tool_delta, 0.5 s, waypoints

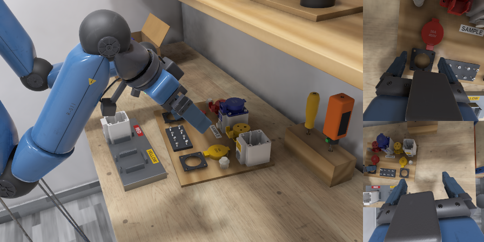R -10 327 544, 51 81 30, 50 0 -86, 94. L -63 566 972, 33 94 9, 26 0 -97, 83. Base. Camera 614, -4 54 84, 100 7 0

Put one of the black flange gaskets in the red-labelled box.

R500500500 L494500516500500500500 B500500500
